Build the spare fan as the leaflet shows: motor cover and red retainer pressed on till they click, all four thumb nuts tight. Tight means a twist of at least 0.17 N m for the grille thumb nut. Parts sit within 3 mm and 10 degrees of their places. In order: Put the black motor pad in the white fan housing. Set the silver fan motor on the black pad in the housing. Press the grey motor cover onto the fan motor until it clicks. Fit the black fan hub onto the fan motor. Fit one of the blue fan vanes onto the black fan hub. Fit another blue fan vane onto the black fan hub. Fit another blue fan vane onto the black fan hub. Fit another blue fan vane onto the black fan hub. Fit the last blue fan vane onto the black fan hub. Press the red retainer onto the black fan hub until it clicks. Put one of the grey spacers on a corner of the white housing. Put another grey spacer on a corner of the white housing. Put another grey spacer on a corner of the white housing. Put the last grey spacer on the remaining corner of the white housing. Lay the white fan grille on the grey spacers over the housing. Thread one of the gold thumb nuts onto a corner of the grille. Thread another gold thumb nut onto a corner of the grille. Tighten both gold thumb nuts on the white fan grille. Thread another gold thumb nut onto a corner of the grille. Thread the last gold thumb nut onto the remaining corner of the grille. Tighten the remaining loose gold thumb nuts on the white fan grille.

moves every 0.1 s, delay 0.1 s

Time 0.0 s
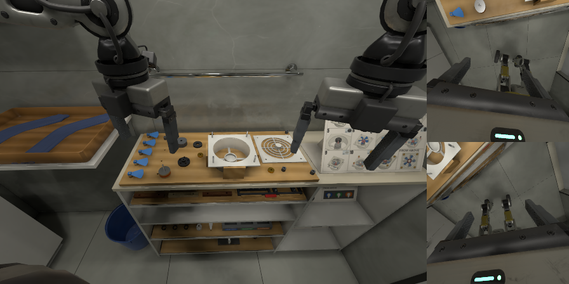C539 R553553303500600500594500465110e597484248 L467555315500600500594500465110e400491288

hold
B504500505
B514500517
B528501534
R500501503 B542502549
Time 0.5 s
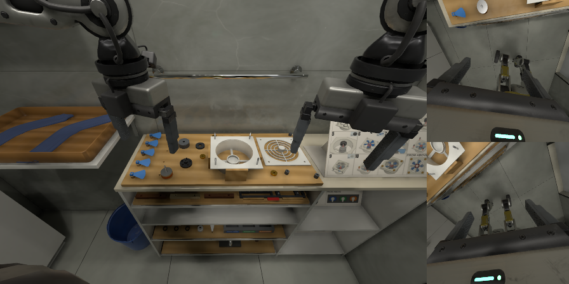C539 R553553303500600501594500465110e597484246 L467555316500600500594500465110e401491289

L499501502 B551503560
R499501502 B556503566
B557503567
B554503564
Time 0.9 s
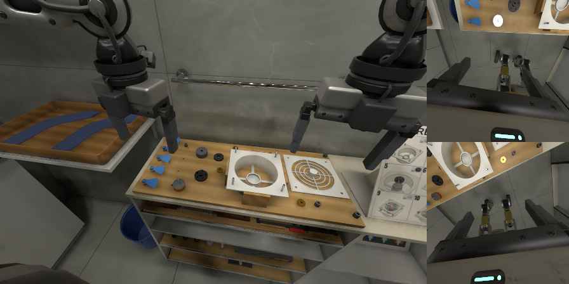C539 R553553303500600500594500465110e596484242 L466555315500600500594500465110e401492288

B547503557
B536502545
B524501530
B510500513
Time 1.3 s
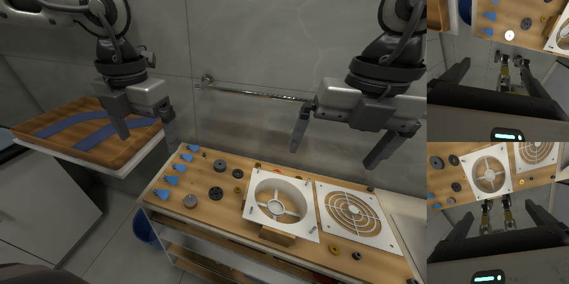C539 R553553303500600500594500465110e596484245 L466555315500600500594500465110e400492287

R501499498 L501499499
hold
hold
L500501501
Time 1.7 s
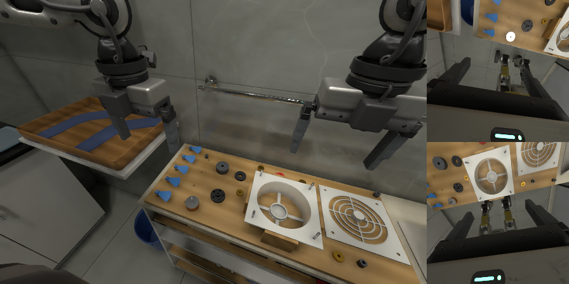C539 R553553303500600500594500465110e597484248 L467555316500600500594500465110e400491289

hold
R500500499
hold
hold
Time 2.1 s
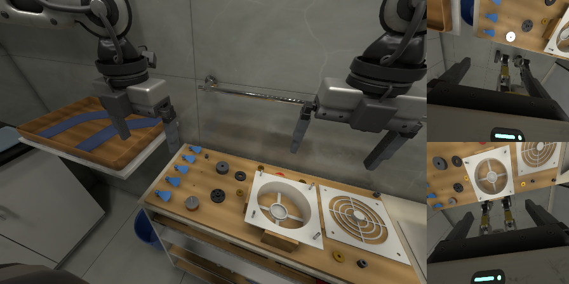C539 R553553303500600500594500465110e597484248 L467555315500600500594500465110e400491288

hold
L499500501
L498499502500498499500
L495499505501496498500
L492499508501494497500
L490498510501491496500e489507492
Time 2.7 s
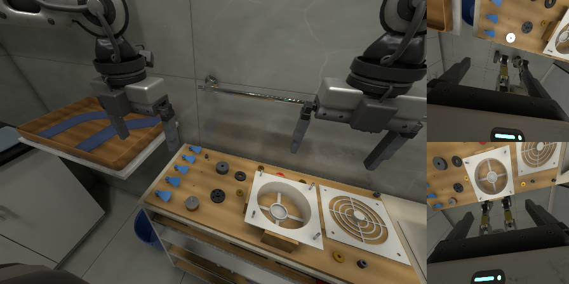C539 R553553303500600500594500465110e597484248 L465555317502600500595499468110e399493288

L488498512501489495500e488508490
L485499513500488494500e485512490
L483501515500487493500e483517490
L482503516500485492500e482521490
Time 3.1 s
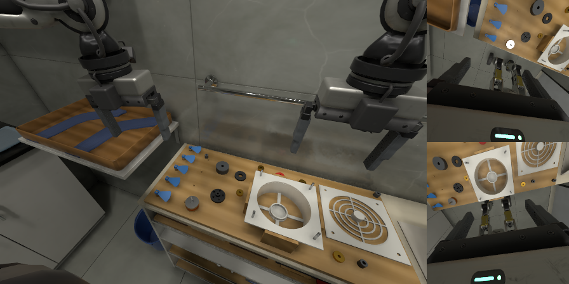C539 R553553303500600500594500465110e597484248 L460554322509600502598491483110e393497284

L482505516499484491500e482525490
L482508516498484489500e483529491
L484512515497485489500e484533493
L487516515496485489500e487536496
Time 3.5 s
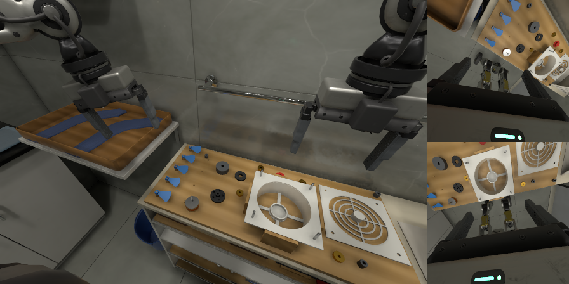C539 R553553303500600500594500465110e597484248 L452557329523597504597477507110e385508280

L492520514494486488500e490538498
L498523513493487488500e495541504
L505526513492489488500e499543508
Re500500500 L514529512492492489500e504544512
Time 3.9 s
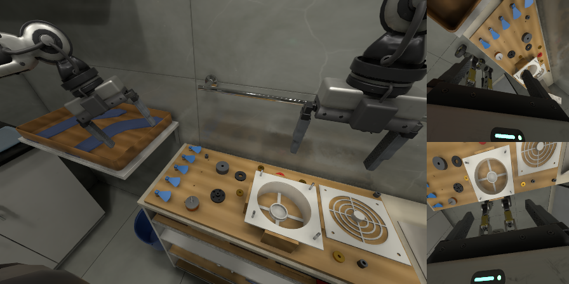C539 R553553303500600500594500465110e597484248 L449565335540592503587461529110e381525279

L523530510491494490500e509543516
L533528509491497491500e517539524
L540529507491499493500e521535526
L547524505491501495500e526529529
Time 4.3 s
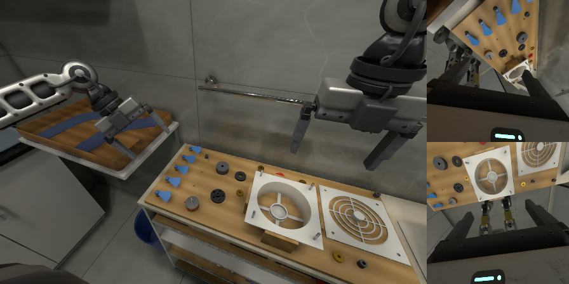C539 R553553303500600500594500465110e597484248 L458578339554584494577453543110e385544287

L551519501491503496500e531522532
L554515499491504498500e534515533
L554513497492505501500e537509533
L553510495494506504500e540502533
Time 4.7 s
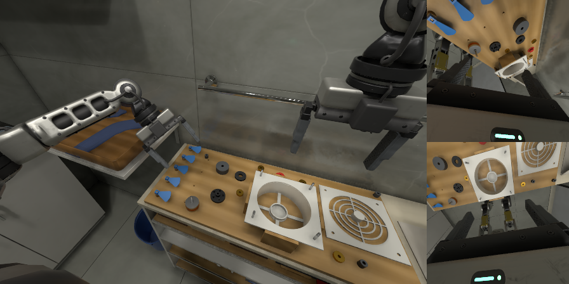C539 R553553303500600500594500465110e597484248 L480587341558579481576455546110e398554301

L551507493497507506500e541495531
L547505493499507508500e541489528
L542505494501507509500e541484525
L536504495503506511500e540478522
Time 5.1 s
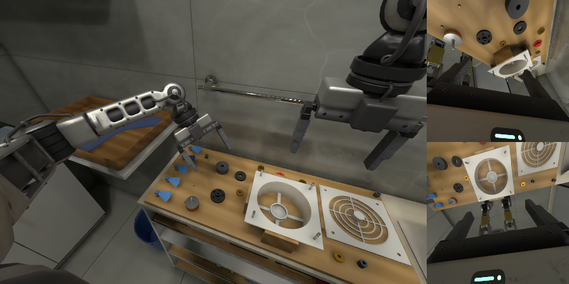C539 R553553303500600500594500465110e597484248 L503590338548582470585465541110e417553314

L530502497505505512500e539476518
L525501500507504512500e537475514
L520500503508503512500e533474510
L516499506509502512500e531474507
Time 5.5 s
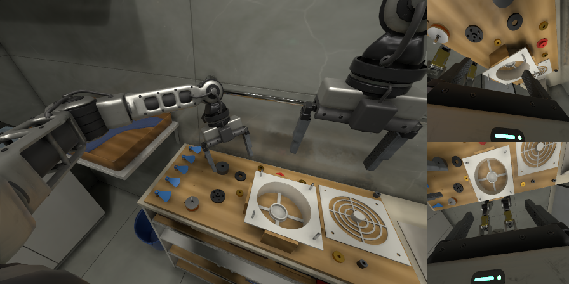C539 R553553303500600500594500465110e597484248 L517592337530591472593479531110e434543323

L512497507510502512500e529473505
L508496508510501511500e526475502
L506495510509500509500e522477500
L504495510509500507500e518479499
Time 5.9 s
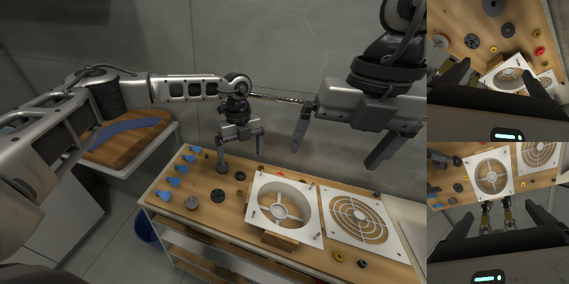C539 R553553303500600500594500465110e597484248 L522590340512598485596492527110e447531325

L503495510508500506500e515481498
L502495508506499505500e513485498
L501496506505499504500
L500497504504500503500
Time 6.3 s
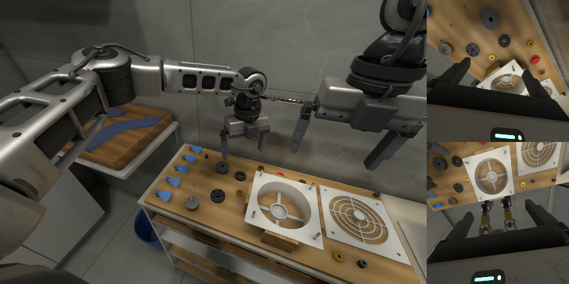C539 R553553303500600500594500465110e597484248 L523588344503600497596498527110e454524324

hold
L500500501
hold
hold
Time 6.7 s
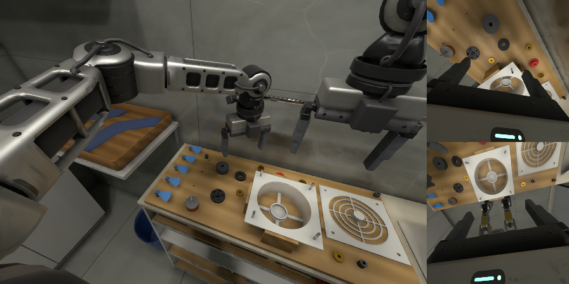C539 R553553303500600500594500465110e597484248 L524588345500600500596500527110e455522324

L499515500500500500460
L498531501500500500460
L501545506500500500462
L505551511
